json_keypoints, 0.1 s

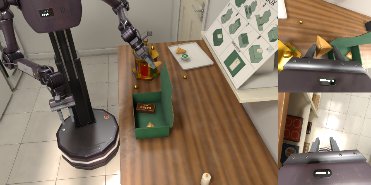R 500 -73 942, 40 0 -92, 0 -100 0, 35. L 380 430 1050, 47 47 -75, 87 -41 29, 58. Base. Camera 1338 6 1796, -70 24 -67, 36 93 -4
{"right": {"points": [452.8, -73.9, 1052.3, 500.2, -46.0, 942.2, 500.4, -100.8, 942.0]}, "left": {"points": [323.4, 373.9, 1139.6, 414.0, 414.0, 1061.4, 346.1, 445.9, 1038.5]}, "base": [0.0, 0.0, 0.000]}

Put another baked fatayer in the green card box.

{"right": {"points": [453.2, -74.1, 1052.1, 500.6, -46.1, 942.0, 500.8, -100.9, 941.8]}, "left": {"points": [347.6, 341.8, 1128.9, 441.2, 373.5, 1050.7, 376.8, 407.1, 1025.1]}, "base": [0.1, -0.1, 0.000]}
